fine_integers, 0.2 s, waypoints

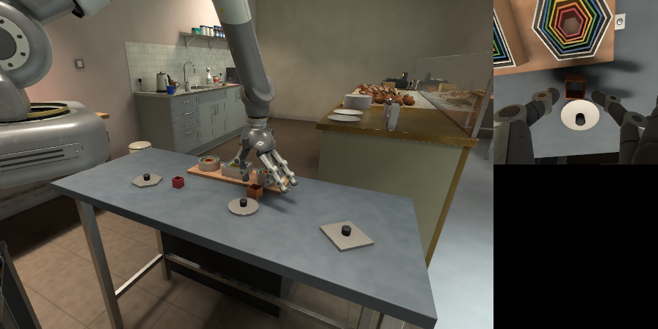R 581 12 915, 0 0 -100, 24 -97 0, 52, tips 0 -39 176, 30 125 157, 0 37 178, -30 125 157. Base. Camera 77 -549 1271, 59 71 -38, 77 -64 0
58055,1168,91484,-31183,-3763,77,5204,0,-3883,17611,3034,12481,15667,0,3651,17831,-3034,12453,15694,0,0,0

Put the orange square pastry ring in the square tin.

58061,1173,90573,-31187,-3770,79,4478,0,-3483,17511,3034,11881,16167,0,3151,17731,-3034,11953,16094,19,0,-5
